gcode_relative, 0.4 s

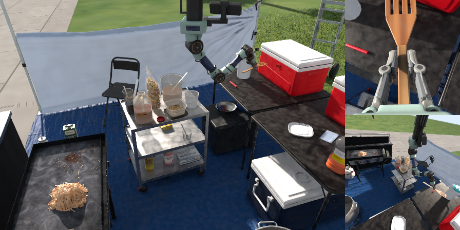R 494 320 1057, 39 51 -77, 79 -61 0, 18. Base. Camera 221 -1922 1978, -17 82 -55, 98 19 -3

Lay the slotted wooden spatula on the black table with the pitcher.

G91 G1 X0.0 Y0.0 Z0.0 A0.0 B0.0 C0.0 S0.2
M100 (base) 4.8 10.0 1.5
